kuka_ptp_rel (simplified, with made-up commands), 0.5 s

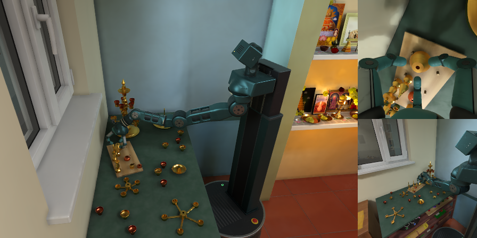R joints 33 64 37 21 -49 156, 696 -343 42, 25 -4 -97, -94 24 -25, 51, tips 0 -34 139, 29 17 139, -29 17 139. Torso joints 480. Base. Camera 980 967 1019, -41 -75 -51, -89 46 3

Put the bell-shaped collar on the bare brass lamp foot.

PTP_REL {A1 0.03, A2 0.37, A3 -6.19, A4 2.12, A5 5.34, A6 -3.05}
GRIP(32.8)
SET_thumb({thumb_x 0.0, thumb_y 4.4, thumb_z -2.5})
SET_index({index_x -5.1, index_y -2.6, index_z -1.8})
SET_middle({middle_x 5.1, middle_y -2.6, middle_z -1.9})
